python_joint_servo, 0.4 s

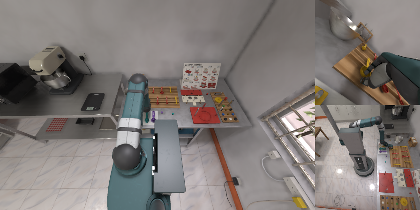R joints 94 69 104 -44 -2, 39 -574 30, -3 -25 -97, -4 -97 26, 3, tips 15 33 125, 16 60 125, 6 43 74. Torso joints 779. Base. Head -90 53. Camera -60 99 922, 0 -60 -80, -100 0 0
arm.servo_j([1.633, 1.202, 1.812, -0.777, -0.029])
arm.gripper.move(0.003)
arm.move_thumb(0.015, 0.033, 0.125)
arm.move_index(0.016, 0.060, 0.125)
arm.move_middle(0.006, 0.043, 0.074)
torso.move(0.779)
base.move(0.000, 0.000, 0.000)
head.move(-1.572, 0.925)

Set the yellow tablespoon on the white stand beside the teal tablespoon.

arm.gripper.move(0.000)
arm.move_thumb(0.015, 0.038, 0.125)
arm.move_index(0.017, 0.055, 0.125)
